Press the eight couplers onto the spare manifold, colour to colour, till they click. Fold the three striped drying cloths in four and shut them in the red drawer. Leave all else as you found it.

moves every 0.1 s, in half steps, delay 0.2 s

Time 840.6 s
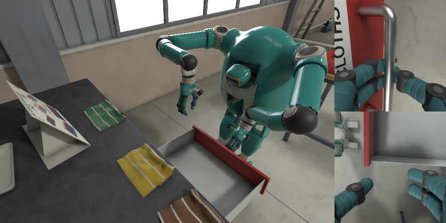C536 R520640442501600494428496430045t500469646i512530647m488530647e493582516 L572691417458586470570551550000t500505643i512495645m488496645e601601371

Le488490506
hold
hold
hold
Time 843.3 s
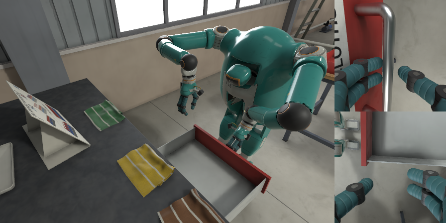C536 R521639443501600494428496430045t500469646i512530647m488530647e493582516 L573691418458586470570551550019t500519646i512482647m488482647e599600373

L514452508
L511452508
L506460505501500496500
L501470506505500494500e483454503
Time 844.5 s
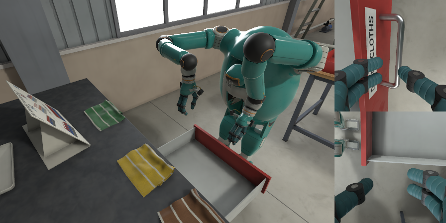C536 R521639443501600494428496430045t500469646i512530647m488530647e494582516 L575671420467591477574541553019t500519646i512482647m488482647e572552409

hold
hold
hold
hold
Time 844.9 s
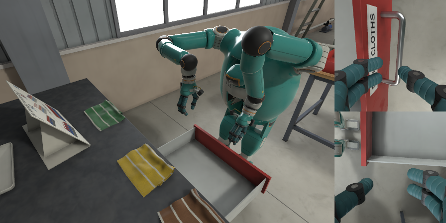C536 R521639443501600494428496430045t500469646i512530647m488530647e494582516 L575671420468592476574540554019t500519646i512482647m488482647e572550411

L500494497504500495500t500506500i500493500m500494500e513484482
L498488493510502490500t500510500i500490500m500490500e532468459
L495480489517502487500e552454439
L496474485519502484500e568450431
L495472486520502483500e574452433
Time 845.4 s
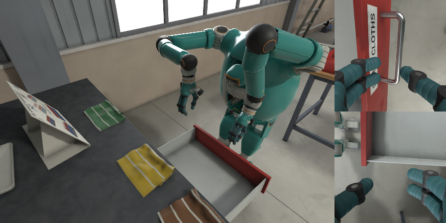C536 R520639443501600494428496430045t500469646i512530647m488530647e493582516 L575669419472594481577534555032t500525646i512476647m488476647e578544403

L492468487522502484500e573458444
L488468486519502487500e564464460
L482466484514502491500e553468475
L476460482510500493500e545470486
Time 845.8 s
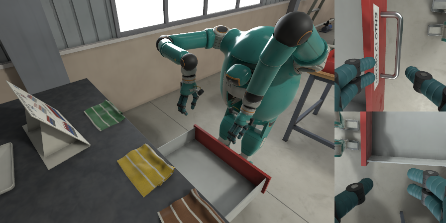C536 R521640443501600494428496430045t500469646i512530647m488530647e493583516 L574663416484599496580516558039t500529646i512473647m488472647e593536391

L476464482509500494500e537474490
L471464481508502496500e535480489
L470458480508502496500e546492474
L476464482509500494500e554514450
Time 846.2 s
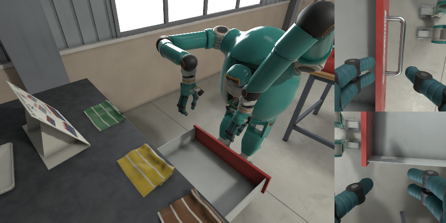C536 R521640443501600494428496430045t500469646i512530647m488530647e494582516 L569655412488599503581508558039t500529646i512472647m488472647e602529388

L477464483511500495500e556528444
L479468485508502496500e542524459
L485476489505502496500e528514476
L494490495e512510487
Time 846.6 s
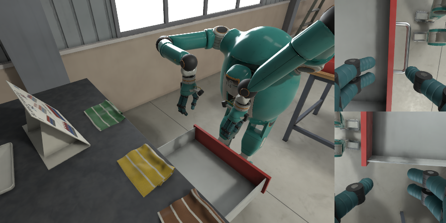C536 R521639442501600494428496430045t500469646i512530647m488530647e493582516 L564647408491599510581501559039t500529646i512472647m488472647e613533378

hold
hold
hold
R493500500 L488498499500498500500e498508496
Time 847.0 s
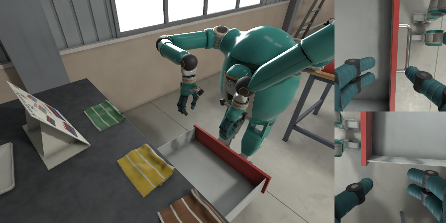C536 R521639443501600494428496430045t500469646i512530647m488530647e493582516 L562644407493599511581499558039t500529646i512472647m488472647e615535377

R484502498t500506499i500495499m500495499 L472498497497496500500e493520490
R475504497t500502500i500498500m500498500 L456496492497494500500e484532488
R468506496498498499500t500509498i500493499m500493499 L445496490496492499500e474526495
R464504496498498499500t500499500i500500501m500500501 L440494491496490499500
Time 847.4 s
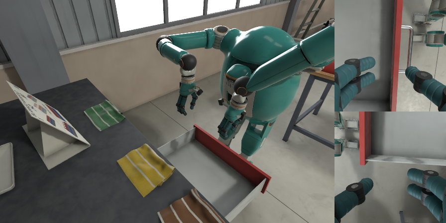C536 R518639442501600494428496430040t500471645i512529646m488529646e493582517 L558644407492599510580500560039t500529646i512472647m488472647e613539375

R465504497i500501500m500501500 L439494492496490499500
R465502497498498499500 L440494491496490499500
R465502497m500501500 L440494491496490499500
R466504495 L440494491497490500500
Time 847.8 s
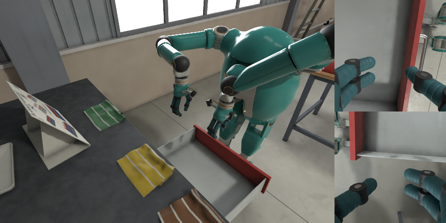C536 R511641441502600493429496430038t500472645i512527647m488527647e493583518 L545643405493599507576501565039t500529646i512472647m488472647e605542378

R466504495500498500500 L441494489496492502500
R474504495 L453496490497492500500e467506521
R480502497 L466496495497494500500e474502518
L482498497
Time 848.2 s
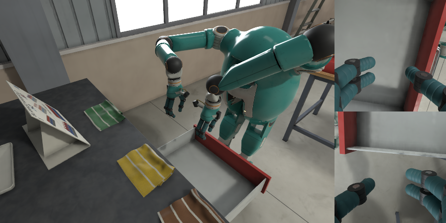C536 R503641441502600493430497429040t500471645i512528646m488528647e493584519 L533641402492600504571503570039t500529646i512472647m488472647e597544381

hold
hold
hold
hold
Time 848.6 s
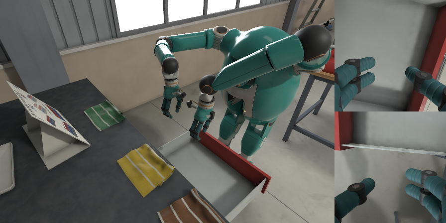C536 R502641440502600493430497429040t500471645i512528646m488528647e493584519 L530641402492600503570504572039t500529646i512472647m488472647e595544382

hold
Le503510492
Le508528479
L500500500e510544470
Le512552467
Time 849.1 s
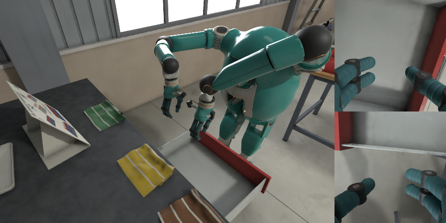C536 R502641440502600493430496429040t500471645i512528646m488528647e493584519 L530641402492600502570504572039t500529646i512472647m488472647e597547380

Le514554468
L500498500e511556471
Le511558475
Le508558479
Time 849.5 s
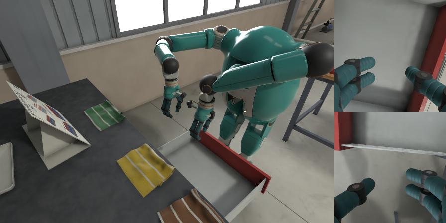C536 R502641440502600493430496429040t500471645i512528646m488528647e493584519 L530641402492600503569504572039t500529646i512472647m488472647e599558373

Le507558483
L500502500e505562486
Le504560491
Le502564494
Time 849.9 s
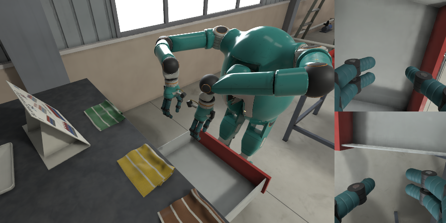C536 R502642440502600493430497429040t500471645i512528646m488528647e493584519 L530641402492600503569504572039t500529646i512472647m488472647e601571369

R500502500 L500502500e502566497
Le500554500
hold
hold
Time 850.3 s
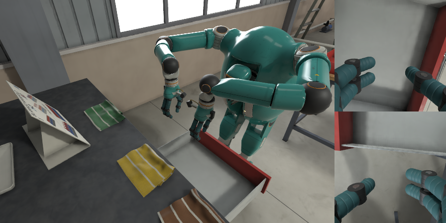C536 R502641440502600493430496429040t500471645i512528646m488528647e493584519 L530641402492600503569503572039t500529646i512472647m488472647e602584368

hold
L500500500
hold
hold
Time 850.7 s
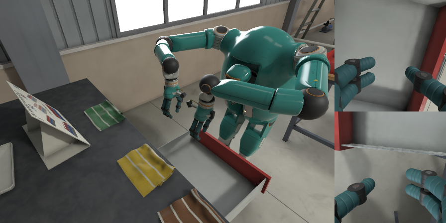C536 R502641440502600493430496429040t500471645i512528646m488528647e493584519 L530641402492600503569504572039t500529646i512472647m488472647e602585368

B500497500
B501494500
R499500502498500499500 B502491500
B502488500
B503484500
B503481500
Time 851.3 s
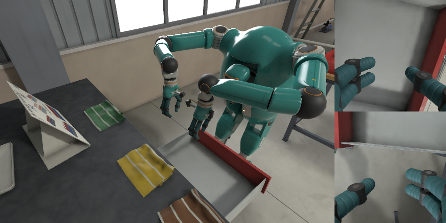C536 R500641442502600492430496429040t500471645i512528646m488528647e490584522 L528641404492600503569504572039t500529646i512472647m488472647e599585371

B503479500
B504477500
B505474500
B505472500
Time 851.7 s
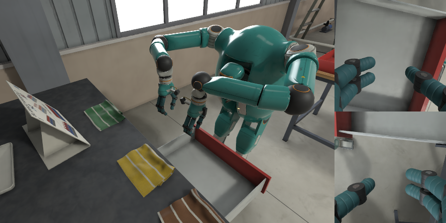C536 R494641448503600492430496429040t500471645i512528646m488528647e484584528 L521641410492600503569504572039t500529646i512472647m488472647e593585377

B505470501
B505468501
B506466500
B506464500
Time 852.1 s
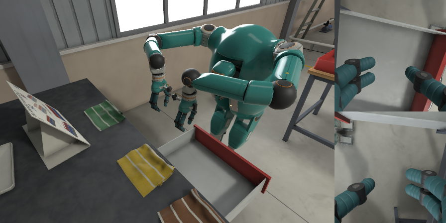C536 R484641457503600492430496429040t500471645i512528646m488528647e474584537 L512641418492600503569504572039t500529646i512472647m488472647e583585387

B506463500
B507462500
B507462500
B507461500
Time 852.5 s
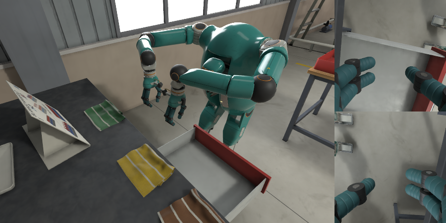C536 R473642468503600492430496429040t500471645i512528646m488528647e462584548 L501641430492600503569504572039t500529646i512472647m488472647e572585398

B507460500
B507460500
B506461501
B506462501
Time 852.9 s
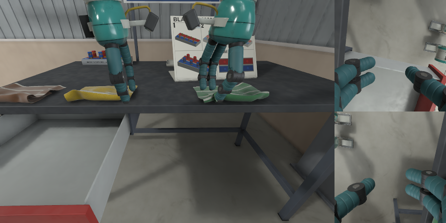C530 R530527323492600502483496598040t500471645i512528646m488528647e601469284 L482527323507600505518504402039t500529646i512472647m488472647e415470284

B506462500
B506463500
B506464500
B506465500
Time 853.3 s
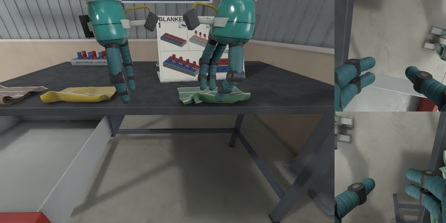C530 R531531318492600502483496599040t500471645i512528646m488528647e602473279 L483531318507600505518504402039t500529646i512472647m488472647e416474279

B506467500
B506469500
B505471500
B504474500
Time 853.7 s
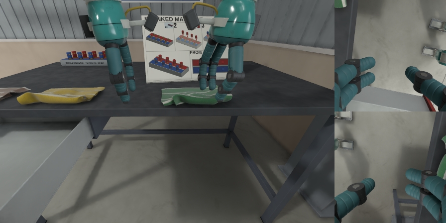C530 R528529319492600502484496599040t500471645i512528646m488528647e598471279 L480528319507600505517504402039t500529646i512472647m488472647e412472281

B504476500
B504478501
B503481501
B503484500
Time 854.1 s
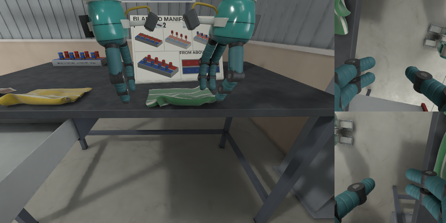C530 R529529322492600502482496598040t500471645i512528646m488528647e599471284 L481528321506600505519504402039t500529646i512472647m488472647e413472282

B502487500
B502490500
B501493500
hold
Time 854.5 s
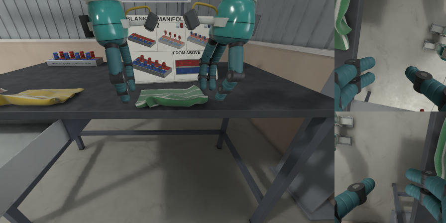C530 R528525322492600502483496599040t500471645i512528646m488528647e598467283 L481525322507600505518504402039t500529646i512472647m488472647e412468283

hold
hold
hold
hold
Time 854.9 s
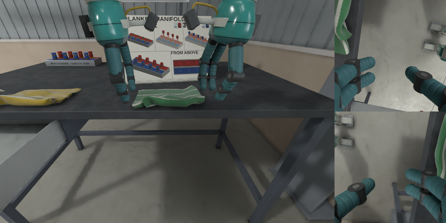C530 R525526321492600502484496599040t500471645i512528646m488528647e593469281 L477526321507600505517504402039t500529646i512472647m488472647e407469283

hold
R500500512t500499500i500501500m500501500 L504500512t500501500i500499500m500499500
R498502524500498500500 L508502526500498500500
R496504538500496502500 L514504540500496500500
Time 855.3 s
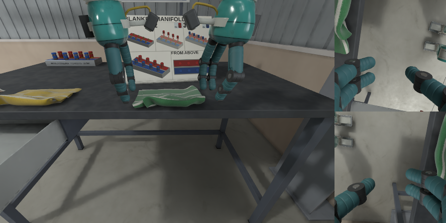C530 R525526321492600502484496599040t500471645i512528646m488528647e593469282 L477526322507600505517504402039t500529646i512472647m488472647e408469283

R496506550500494502500 L518504550500496498500
R496506554500494502500 L520504554500494498500
R496506554500494502500 L520506556502494498500
R496508552 L518508554502496500500
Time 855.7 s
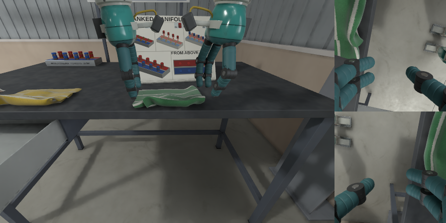C530 R524527330491600502481497598041t500470645i512529646m488529647e588470284 L481526331507600504520503402041t500530646i512472647m488471647e416470286

R496512552500496500500 L516512554502496500500
R496518554500494500500 L514518552502496500500
R496520552 L514520550500496500500
R498518542502496500500 L512518542500496500500
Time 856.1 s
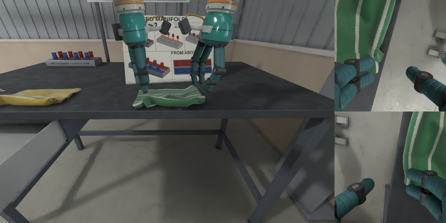C530 R524529342491600501477497597041t500470645i512529646m488529647e578471287 L484529343507600505523503403041t500530646i512472647m488471647e427471289

R500512528 L508512530502496500500
R500506514 L504506514
L500502504
hold
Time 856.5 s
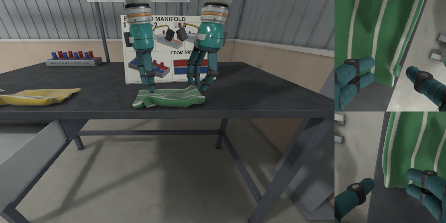C530 R524533350491600501475497597041t500470645i512529646m488529647e571473288 L486532351507600505526503404041t500530646i512472647m488471647e435472289

hold
R502510500 L502508498
R502520500500498500500 L502518496
R500530498 L502530494500498498500
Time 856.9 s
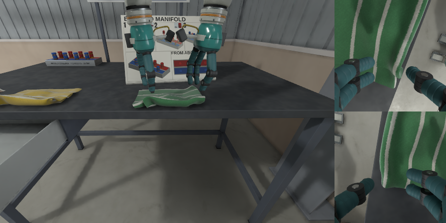C530 R523533350491600501475496597041t500470645i512529646m488529647e572473288 L486532351507600506526504404041t500530646i512472647m488471647e435472290

R500536498500498500500 L502536494
R502542498 L500540494500498500500
R502540500 L502540496
R500534500 L500534498
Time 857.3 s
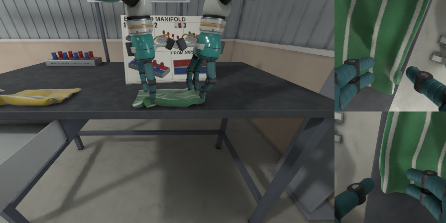C530 R524540350491600501473497596041t500470645i512529646m488529647e571477288 L487539350508600506527503404041t500530646i512472647m488471647e434476289

R500524500e498506500 L500524500
R500512500e500498500
L500504498
hold
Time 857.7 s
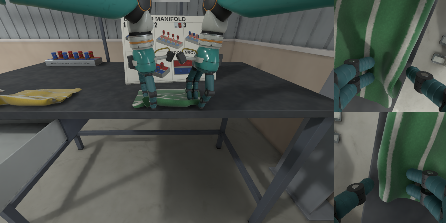C530 R524546350491600501473497596041t500470645i512529646m488529646e570479287 L487545349508600506527504404041t500530646i512472647m488471647e435479289

hold
Li500499500
hold
Rm500501500
R500502500 L498504500i500499499
hold
R500504500
L500504500
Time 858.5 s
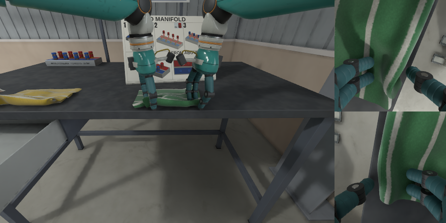C530 R524547350491600501473496596042t500470645i512529646m488529646e570479288 L487545349508600506527504404042t500530646i512471646m488471646e434479289

Li500500501
R500504500m500500501
hold
Lm500500501
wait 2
Rt500504500i500496500m500495500 Lt500495500i500506500m500505500
hold
Rt500504500i500496500 Lt500495500m500505500
Rt500504500i500496500m500495500 Lt500495500i500506500m500505500
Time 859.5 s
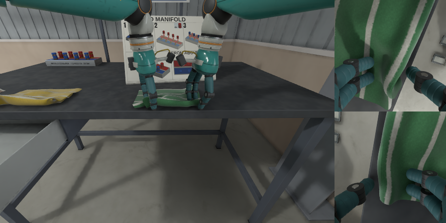C530 R524547350491600502473496596039t500472645i512528646m488528646e571479288 L487545349507600506527504404038t500528646i512473647m488472646e435479289

Rt500504500i500496500 Lt500495500i500506500m500504500
Rt500504500i500496500m500496500 Lt500495500i500506500m500504501
Rt500504500i500496500m500496500 Lt500495500i500506500m500504501
Rt500504500i500496500m500496500 Lt500495500i500506500m500504501
